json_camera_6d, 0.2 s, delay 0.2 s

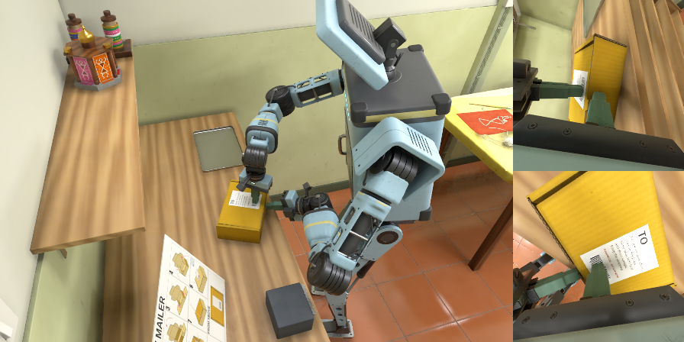R -4 106 1385, -1 74 67, -93 -26 27, 0. L 50 131 1393, -84 6 55, 38 77 51, 0. Base. Camera 1095, 0 -74 -67
{"right": {"position": [-0.004, 0.106, 1.385], "rotation": [-0.379, 0.620, -0.687, -0.926, -0.261, 0.275], "gripper": 0.000}, "left": {"position": [0.050, 0.131, 1.393], "rotation": [0.394, -0.633, 0.666, 0.383, 0.772, 0.507], "gripper": 0.000}, "base": [0.000, 0.000, 0.000]}

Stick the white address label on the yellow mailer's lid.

{"right": {"position": [-0.055, 0.082, 1.394], "rotation": [-0.382, 0.621, -0.685, -0.924, -0.253, 0.286], "gripper": 0.000}, "left": {"position": [0.049, 0.130, 1.393], "rotation": [0.394, -0.633, 0.666, 0.381, 0.772, 0.508], "gripper": 0.000}, "base": [0.000, 0.000, 0.000]}
